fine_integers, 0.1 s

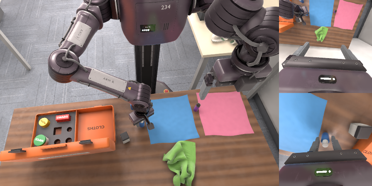R 417 -98 42, 0 0 -100, 42 -91 0, 40. L 537 117 493, 0 0 -100, 0 100 0, 110. Base. Camera 770 -135 939, -50 5 -86, 12 99 -2
41678,-9768,4158,30651,6760,39,4035,53705,11739,49270,11,31416,22,11000,0,0,0

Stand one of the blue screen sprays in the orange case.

41679,-9766,4174,30646,6754,53,3735,53700,11726,49275,9,31423,26,11000,3,2,2
